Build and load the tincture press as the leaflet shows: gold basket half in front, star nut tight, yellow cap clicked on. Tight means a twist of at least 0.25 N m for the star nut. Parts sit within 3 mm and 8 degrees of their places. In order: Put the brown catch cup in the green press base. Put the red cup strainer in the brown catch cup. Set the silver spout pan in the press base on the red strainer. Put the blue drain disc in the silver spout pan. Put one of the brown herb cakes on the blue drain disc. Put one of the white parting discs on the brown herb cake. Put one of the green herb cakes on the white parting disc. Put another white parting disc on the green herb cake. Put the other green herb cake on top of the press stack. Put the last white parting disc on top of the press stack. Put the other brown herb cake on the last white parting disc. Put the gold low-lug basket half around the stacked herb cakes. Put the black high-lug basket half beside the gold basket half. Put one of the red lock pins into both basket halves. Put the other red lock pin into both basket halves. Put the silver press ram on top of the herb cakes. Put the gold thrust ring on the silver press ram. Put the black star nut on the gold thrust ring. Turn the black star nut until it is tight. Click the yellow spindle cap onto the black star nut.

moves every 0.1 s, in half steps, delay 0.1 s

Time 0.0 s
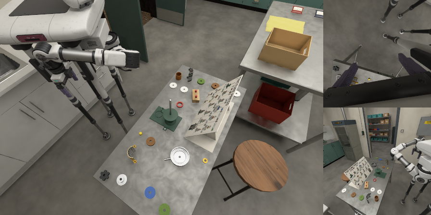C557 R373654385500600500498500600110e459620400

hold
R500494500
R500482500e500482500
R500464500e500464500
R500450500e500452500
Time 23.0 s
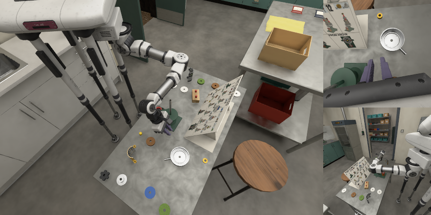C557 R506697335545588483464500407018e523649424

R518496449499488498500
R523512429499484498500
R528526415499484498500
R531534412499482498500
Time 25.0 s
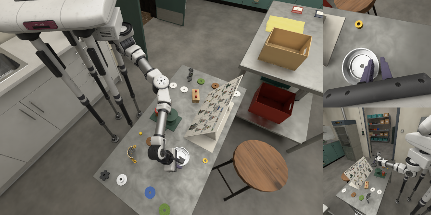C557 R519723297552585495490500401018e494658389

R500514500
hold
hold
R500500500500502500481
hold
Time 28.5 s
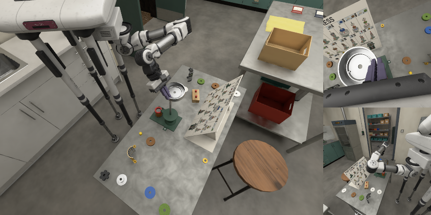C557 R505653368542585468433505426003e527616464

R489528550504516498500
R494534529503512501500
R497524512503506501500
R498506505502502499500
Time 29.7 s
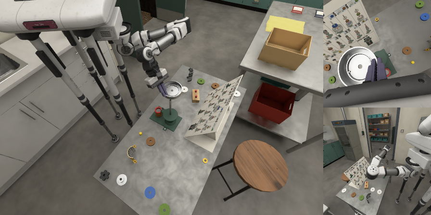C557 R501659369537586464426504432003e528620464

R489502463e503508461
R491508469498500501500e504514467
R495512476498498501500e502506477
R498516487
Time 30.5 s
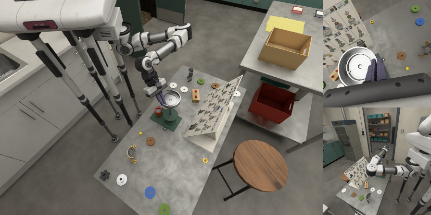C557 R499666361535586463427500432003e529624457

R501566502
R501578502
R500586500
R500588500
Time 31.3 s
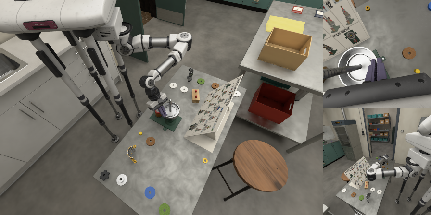C557 R499698361535586463427500432003e530640456

R500530500
R500514500
hold
hold
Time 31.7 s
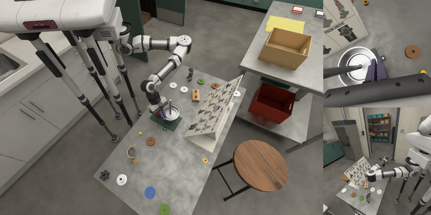C557 R499703361536585462427501432003e530642456

R503506501501500502514
R502506499500500500508
hold
hold
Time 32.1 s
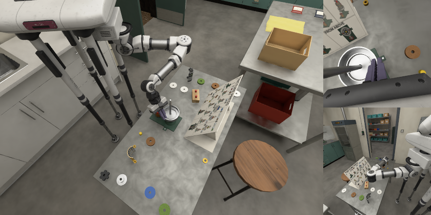C557 R499703361535585462427500432004e530643456

hold
hold
hold
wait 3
R501478502
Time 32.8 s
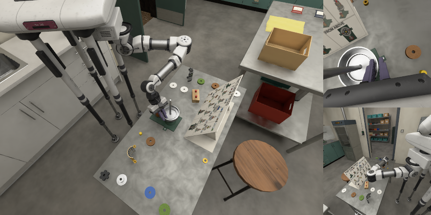C557 R499704361536585462427501432011e530643456

R498456501
R488450503
R479460502497502499540
R472470484497504499540
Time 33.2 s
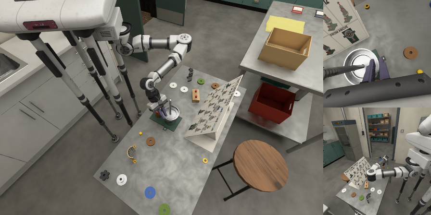C557 R497696361536585462426501432011e530639456

R467480460496506497540
R466490430496506497540
R467502405496506495540
R472510391496508495537
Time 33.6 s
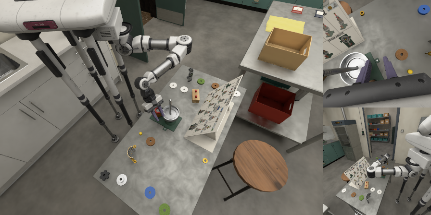C557 R491692351536584458424500435047e528638441

R475516388493508495500
R479520388491508495500
R481524387491510495500
R483526386493510495500
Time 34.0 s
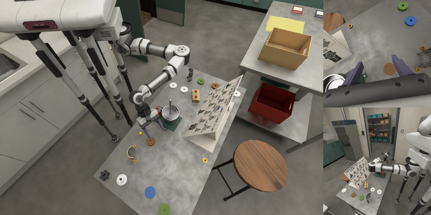C557 R486696328536581453421500439077e522642422

R484526388493508495500
R484528388492508497500
R486532389492508497500e453518431
R488534388491508495500
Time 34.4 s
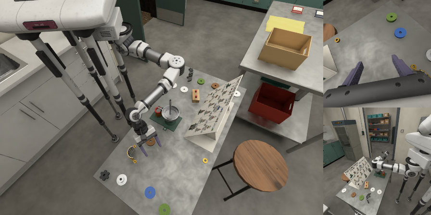C557 R482702305535578448417500444077e513646406

R488534388491510495500
R489538390492510497500
R490538392491508495500
R491542393491508495500
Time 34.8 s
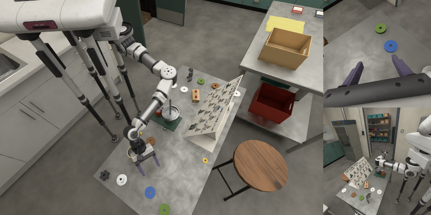C557 R480709282534574442414500449077e500651393

R491546398491508495500
R493546421492508497500
R494540447
R501524475
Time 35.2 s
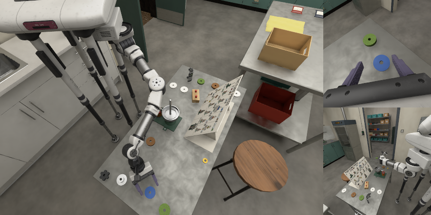C557 R477719264533570437411501454077e486657383

R502508490497502499500
hold
hold
R501516502
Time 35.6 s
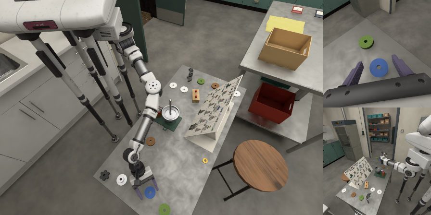C557 R478721261533569436411500455077e485658383

R502532504
R500538504
R501528502
R501518502
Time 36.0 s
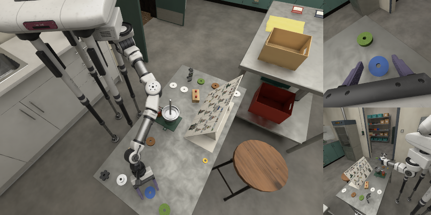C557 R478727262533569436411500455077e484662383

hold
R500500500
R500498500500500500471
hold
hold
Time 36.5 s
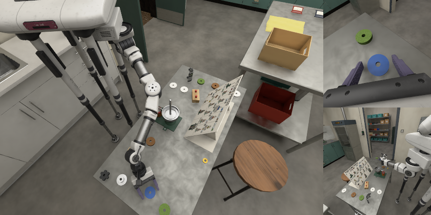C557 R478728262533569436411500455077e484662383

hold
hold
hold
hold
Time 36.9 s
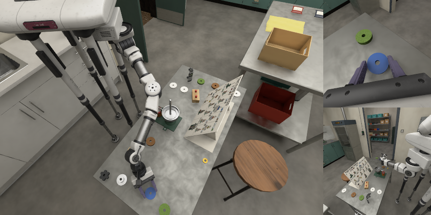C557 R478728262533569436411500455055e484662383

hold
R500476500500502500500
R500450504500504500500e524470508
R506430517500508500500e547456519
R511426532500512500500
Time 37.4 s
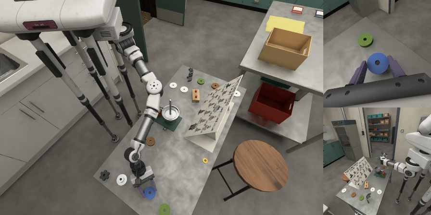C557 R478719263531569435410500457055e489657385

R519424549500516500500
R523422560501516502500
R527426574501516502500
R528428580500518500500
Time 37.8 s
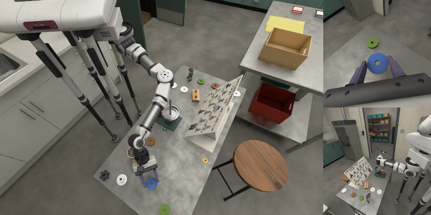C557 R482703275523569432405500467055e505648397

R530434585502518499500e572454585
R531438587502518499500e565452588
R532442589500518500500
R534446593501518502500
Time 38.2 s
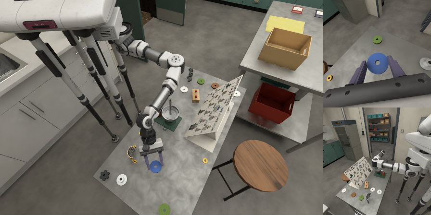C557 R488690293515569429402501480055e519639416

R535448594501518502500e545454607
R533450595502520499500e538454610
R533452595502520499500e530460612
R535452594501518502500e523464616
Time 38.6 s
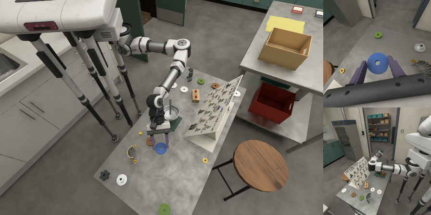C557 R496680312506569428400501493055e527631438

R534456597501518502500
R535456599500518500500
R535456599500518500500
R536460598501518502500
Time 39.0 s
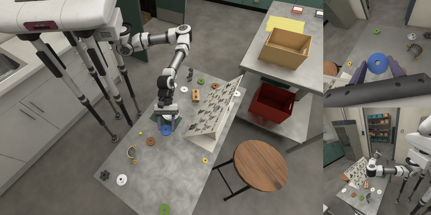C557 R503670333497569428400501505055e529625462

R536462598501518502500
R535464601500520500500
R536466602500520500500
R536468602500518500500
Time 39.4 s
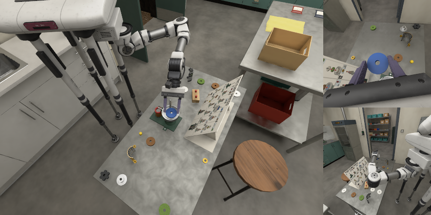C557 R510663353488569429402501518055e526629485

R535474601501518502500
R535482594501518502500
R529494573500514500500
R519506549500510500500
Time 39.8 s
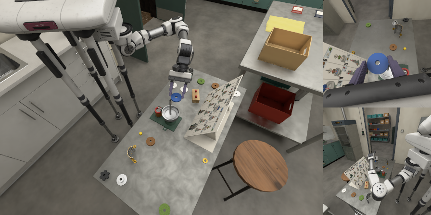C557 R517659372480569431404500529055e520637501

R508508525
hold
hold
hold
R484502490
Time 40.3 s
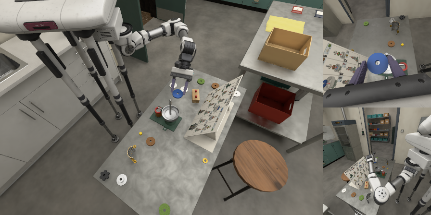C557 R518660375478570432405500531055e519639503

R467502483
R458504478
R464506480
R472512484
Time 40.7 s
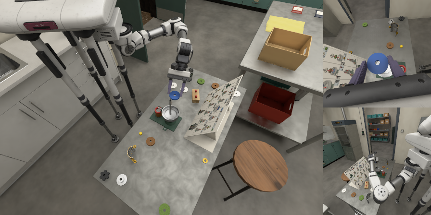C557 R511661372478570432405500531055e520637500

R481518489
R488522494
R495524498
R500524500
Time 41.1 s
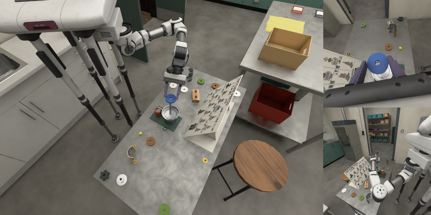C557 R508665370478570432405500531055e521638500

R502526499
R500540500
R502558499
R502574499
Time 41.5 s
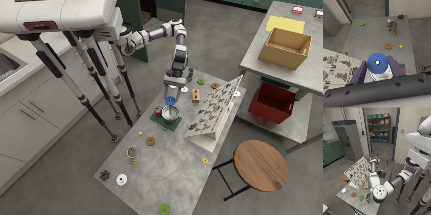C557 R508672370478570432405500531055e521641500

R502580499
R502584499
R502584499
R504580500
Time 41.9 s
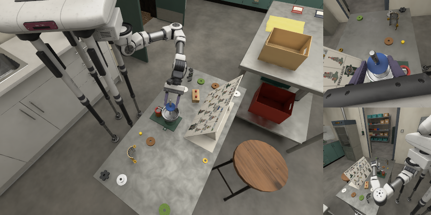C557 R507688370477570432405500531055e520650501

R504574500
R504556498
R504538498500500500514
R504518498500500500512
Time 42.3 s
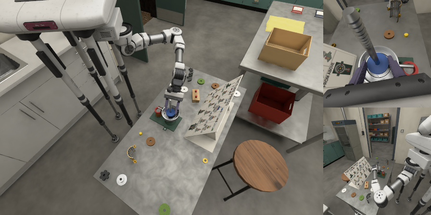C557 R507702370478570432405500531055e519656500

hold
hold
hold
hold
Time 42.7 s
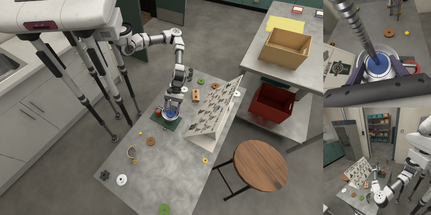C557 R507703370478569431405500531066e519656500

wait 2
R503480501
R505458502
R510454511
R521468525502498499510
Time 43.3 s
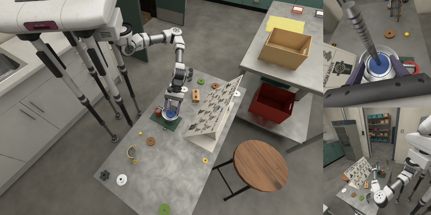C557 R508698370478569432405500531067e519653501

R543484548502496499500
R561492566503494501500
R573498578504492500500
R575502581504494498500
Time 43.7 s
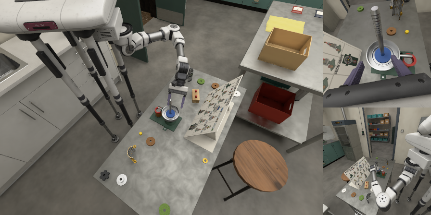C557 R518695381480571432404500528077e513652512

R578506582504494498500
R579510580503494501500
R579512580504492500500
R580512579504492498500
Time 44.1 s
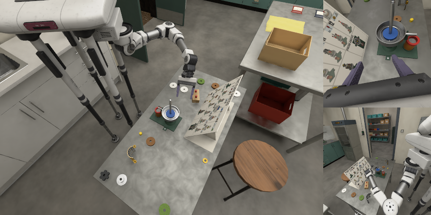C557 R534696398484572433403500523077e505654520

R580514579504494498500
R581516576504494498500
R581520576504492500500
R583520575504492500500
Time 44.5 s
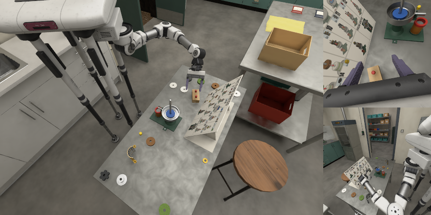C557 R551699414488574434402500518077e501655524

R584522573504494498500
R585524570504494498500
R586528567504492498500
R587530565504492500500
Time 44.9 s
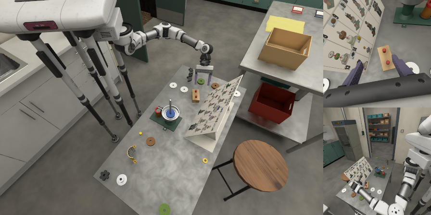C557 R568704429491576435401500514077e502657522

R589536559504492500500
R589540550504492498500
R585544537504494498500
R576546523504494498500
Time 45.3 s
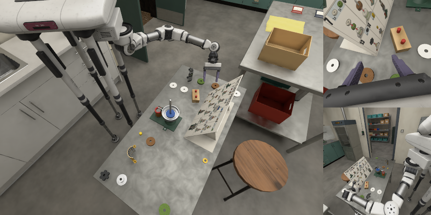C557 R586712441494577437400500508077e509659515

R561544506504494498500
R545538496
R523522493
R509508496502498499500
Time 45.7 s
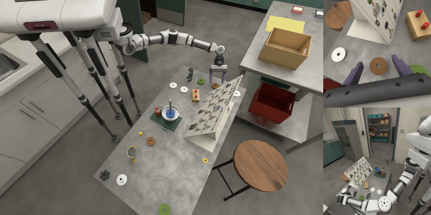C557 R597720443496578438400500506077e514662506

R502500499
hold
R498502501
R495516503
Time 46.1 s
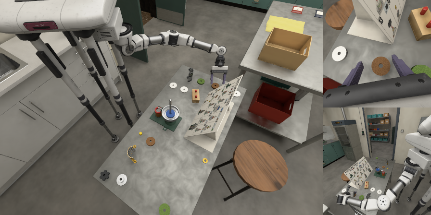C557 R598721442497579439400500505077e514662506

R492532506
R494538505
R497536504
R500522500
